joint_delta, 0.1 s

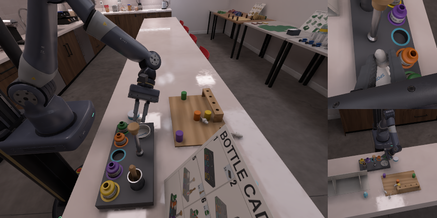R joints -9 39 92 -39 77 106, 441 -81 133, -24 -66 -71, -92 -7 37, 21. Torso joints 565. Base. Camera 527 -490 508, 2 77 -63, 100 -6 -4

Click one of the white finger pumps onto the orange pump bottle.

R475482559446504626480 B500500500
